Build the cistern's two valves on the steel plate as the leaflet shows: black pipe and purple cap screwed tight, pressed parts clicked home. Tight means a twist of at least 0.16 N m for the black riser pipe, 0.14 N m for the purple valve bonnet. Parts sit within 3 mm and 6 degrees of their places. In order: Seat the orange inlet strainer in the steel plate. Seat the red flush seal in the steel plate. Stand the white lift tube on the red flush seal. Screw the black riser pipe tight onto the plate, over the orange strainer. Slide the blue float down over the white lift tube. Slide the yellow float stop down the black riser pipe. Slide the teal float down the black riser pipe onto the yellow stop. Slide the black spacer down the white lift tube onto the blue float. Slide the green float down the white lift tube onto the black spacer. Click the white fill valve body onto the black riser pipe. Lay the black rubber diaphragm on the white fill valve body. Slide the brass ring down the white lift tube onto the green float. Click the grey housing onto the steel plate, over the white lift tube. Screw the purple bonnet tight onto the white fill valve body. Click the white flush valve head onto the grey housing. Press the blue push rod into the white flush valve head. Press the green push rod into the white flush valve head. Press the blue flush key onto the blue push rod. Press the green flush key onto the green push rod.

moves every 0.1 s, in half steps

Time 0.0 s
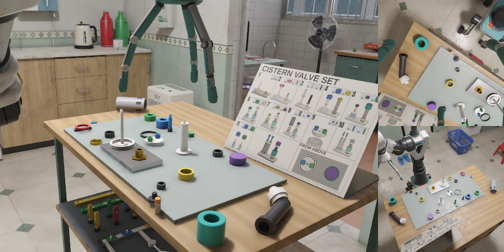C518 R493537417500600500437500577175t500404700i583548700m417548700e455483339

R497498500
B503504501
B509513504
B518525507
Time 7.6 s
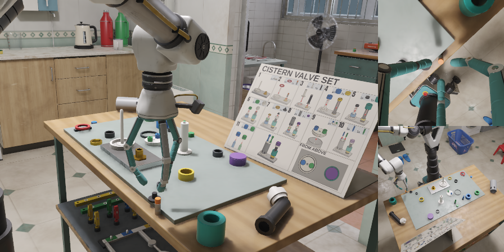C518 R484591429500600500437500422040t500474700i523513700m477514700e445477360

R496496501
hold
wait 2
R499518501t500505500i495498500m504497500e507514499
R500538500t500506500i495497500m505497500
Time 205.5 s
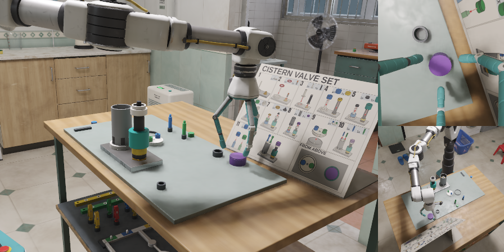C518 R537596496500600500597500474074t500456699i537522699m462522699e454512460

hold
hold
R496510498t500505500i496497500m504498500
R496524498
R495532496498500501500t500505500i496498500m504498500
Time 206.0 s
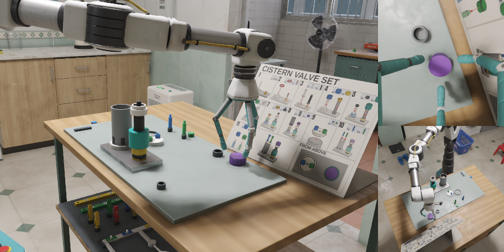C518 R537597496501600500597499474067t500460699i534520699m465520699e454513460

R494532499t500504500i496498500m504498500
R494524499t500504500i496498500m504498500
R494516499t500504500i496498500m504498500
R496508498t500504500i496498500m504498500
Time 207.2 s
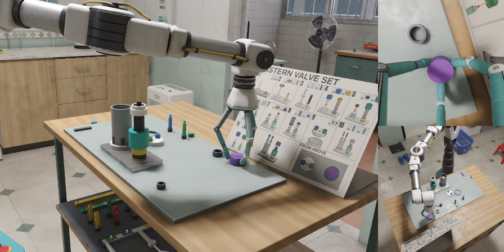C518 R537603495500600499597500474043t500472699i523514699m476515699e454515462

hold
Rt500515496m520487493
hold
R496496501
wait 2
R494474502502498499500
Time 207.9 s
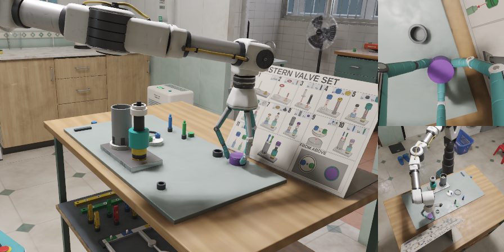C518 R537603495500600499597500474042t500473698i523514699m476515699e454515461

R490446500
R472408497502492499500
R449382496502484499500
R419370495501474502500
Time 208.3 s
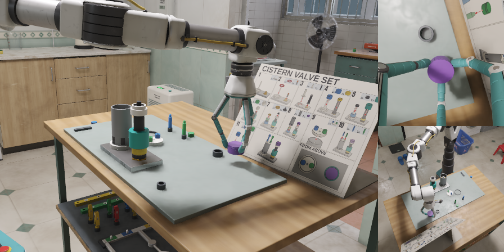C518 R534592495501600500597499478042t500473698i523514699m476515699e452510455

R393372493501466502500
R372384490499460503500
R358396490499456503500
R350408488499452503500
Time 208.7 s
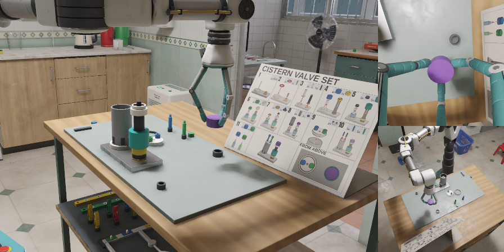C518 R516573494501600500600499498042t500473698i523514699m476515699e444501438

R345418489499450503500e432464413
R341422490499448503500e428466418
R341428490501448504500e427472424
R345432489501450504500i481489493m520486493e432478435
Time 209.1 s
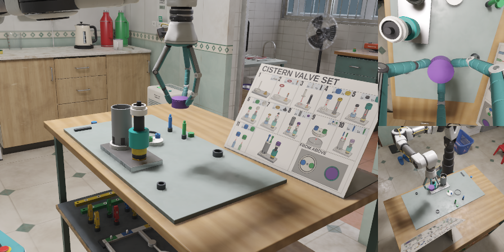C518 R491560492501600500597499526042t500473698i523514699m476515699e432495424

R358442490501454504500
R379464493501462504500
R403488496501470504500
R437510497499480503500
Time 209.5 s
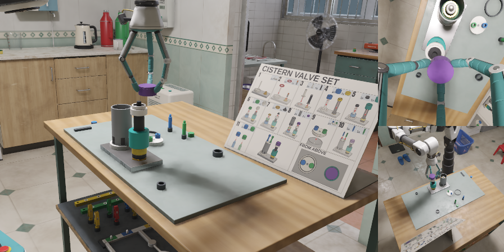C518 R471554490501600500588499547042t500473698i522514699m475514699e422492416

R464520498
R484518498501494502500
R493510500501498502500
hold
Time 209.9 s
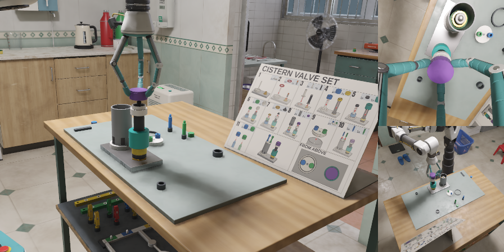C518 R467557490500600500586500552042t500473698i522514699m475514699e420492414

Ri483488494
hold
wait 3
R499498503
hold
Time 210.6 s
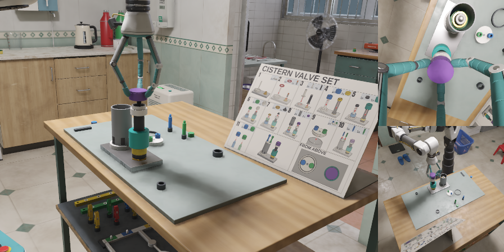C518 R467557490499600500586500551042t500473698i522514699m476514699e420492414

hold
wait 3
R498500501
R497504502
R497508502
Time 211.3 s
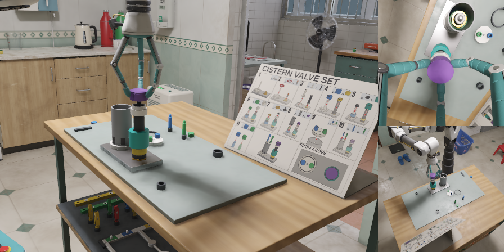C518 R467557490499600500586500551042t500473698i522514699m476514699e420492415

R497512502
R496512501
R497512499
R497510499
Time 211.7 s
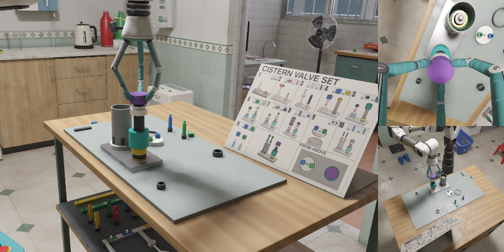C518 R467560491499600500586500551042t500473698i522514699m476514699e420492415

R497510499
R498512501
R496510501
R496508501
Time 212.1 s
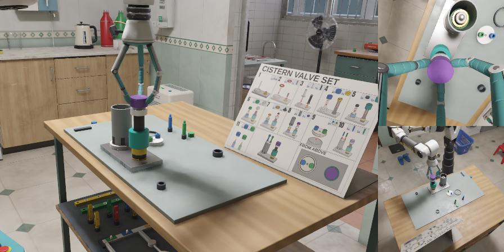C518 R467562490499600500586500551042t500472699i522513699m476514699e420492415

hold
R498498501
hold
hold
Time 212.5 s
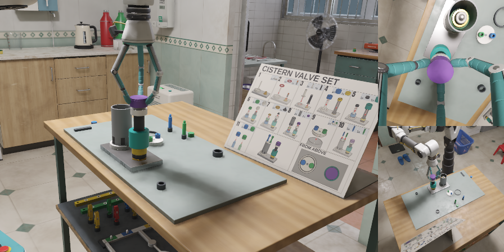C518 R467562490500600500586500551042t500472699i522513699m476514699e420491415

hold
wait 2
R496498501500548500500
R497498499500596500500t499523493i473483489m531482488
R498498501500636500500t499528491i467480486m536478484e496492498
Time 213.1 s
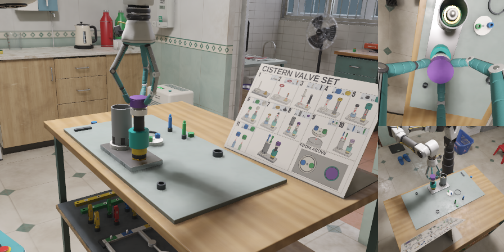C518 R467562490500600500597500524041t500473698i523513699m476514699e420491415

R498498501500648500500t499528491i466479485m536477484
R498498501500652500500t499528491e496494498
R497498499499654498500t499528491m536476484
R497498499499656498500e496494498
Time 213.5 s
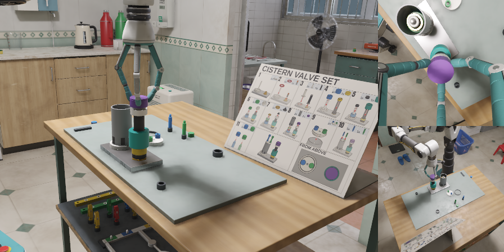C518 R467562490500600500582500443041t500473698i522513699m476514699e420490415

R497498499499656498500
R497498499500654500500e500498500
R497498499502654499500
R497498499502654499500
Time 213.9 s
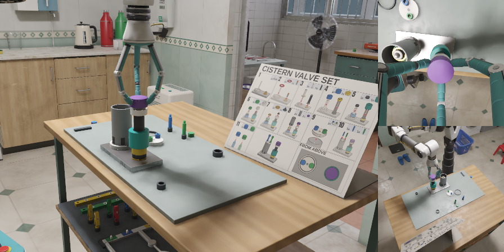C518 R467562490500600500511500401041t500473698i523513699m477514699e419489415

R497498499499656498500e497492499
R496498501500656500500
R497498502500656500500t499528491i465480485m535475483
R496498501500654500500e498492501
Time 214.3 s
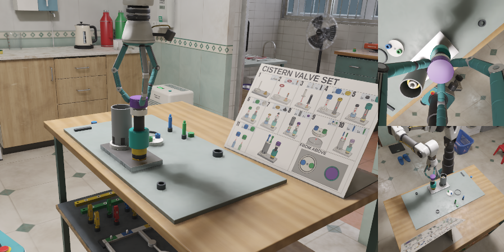C518 R467562490500600500431500428041t500473698i522513699m476514698e419487415

R496498501499654498500
R497498502499654498500e501496502
R497498502500654500500
R497498502500654500500
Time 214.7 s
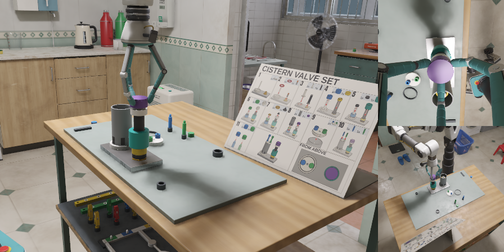C518 R467562490500600500400500505041t500473698i522513699m476514698e419486415

R497498502500656500500e501494502
R497498502500656500500
R497498502500656500500
R498498501500654500500e498490501
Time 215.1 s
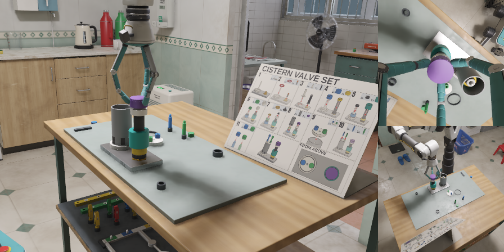C518 R467562490500600500439500579041t500473698i522513699m476514698e419484415

R498498501500654500500
R498498501500654500500
R498498501500648500500e498490501
R497498502500608500500
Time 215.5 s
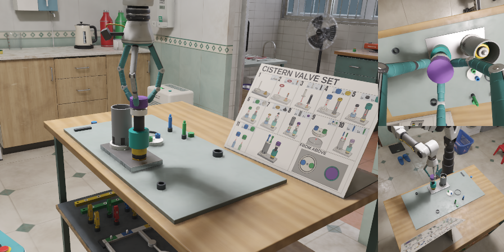C518 R467562490500600500518500598041t500473698i522513699m476514698e418482415

hold
hold
R497498499500506500500
hold
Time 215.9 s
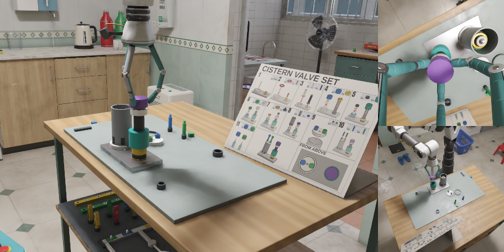C518 R467562490500600500534500594041t500473698i522513699m476514698e418482415

Rt499528491i466481485
R497498502500498500500t500514496i482490494m519487493
R497498502500492500500t500499500i500499500m500500501
R496498501500464500500i501500500m499500500
R497498499500420500500t500499500i501501500m499501500
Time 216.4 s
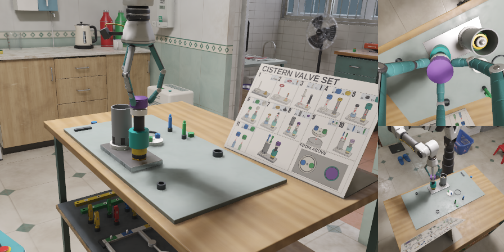C518 R467562491500600500530500596045t500470698i523514699m474514699e419482416

R499498498500380500500t500499500i502501500e501512497
R499498498500356500500t500498500i502501500m499501500
R500498500500348500500t500498500i503501500m498502500
R498496501500346500500t500499500i503501500e502516496
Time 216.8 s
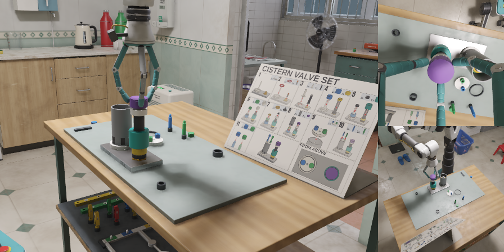C518 R467562490499600500460500592050t500468698i526515699m473516699e419483415

R498496501502346499500t500499500i503501500
R497498499502346499500t500499500m499501500
R497498499502344499500t500498501i501501501e498510497
R497498499499344498500i501501501
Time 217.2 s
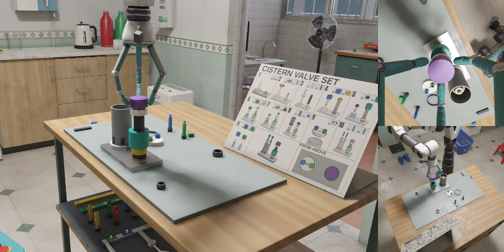C518 R467562490499600501404499529054t500467699i529517699m471517699e419485415

R497496502499344498500m499500501
R497496502499346498500e499512496
R496498501500346500500
R497498499500346500500
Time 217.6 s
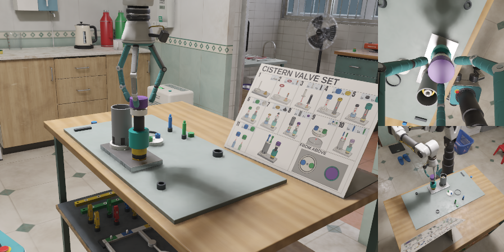C518 R467562490500600500416500446056t500466699i530517700m470517700e419487415

R497498499500346500500e501514497
R498496501500344500500
R498496501500344500500
R497498499500344500500
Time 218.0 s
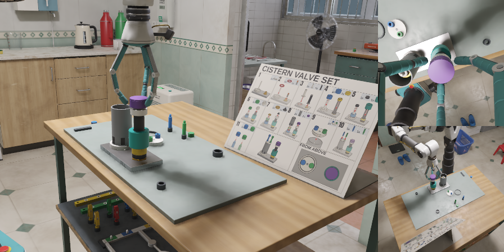C518 R467562490500600500487500401056t500466699i530517700m470517700e420488415

R497498499500346500500e498508497
R497498499500346500500
R497496499501346502500
R498496501501346502500e502510499
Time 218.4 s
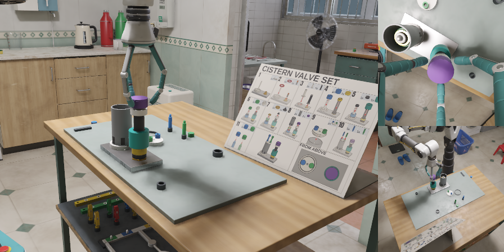C518 R467562490500600500566500425056t500466699i530517700m470517700e419489415

R496498501500346500500
R496498501500344500500
R496498501500344500500e502512499
R498496501500344500500
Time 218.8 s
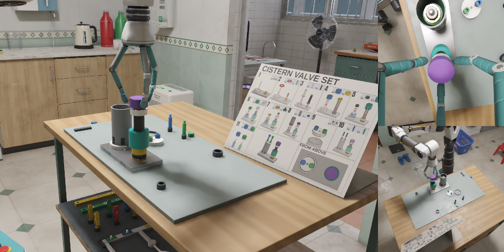C518 R467562490500600500600500502056t500466699i530517700m470517700e420490415

R498496501500372500500
R498498501500418500500
hold
R496498501500486500500
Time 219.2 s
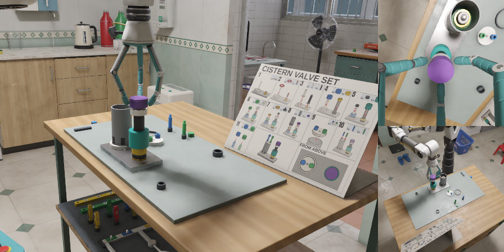C518 R467562490500600500583500555056t500466699i530517700m470517700e420491415

hold
hold
hold
R498498501500506500500t500503500i497498500m503498500
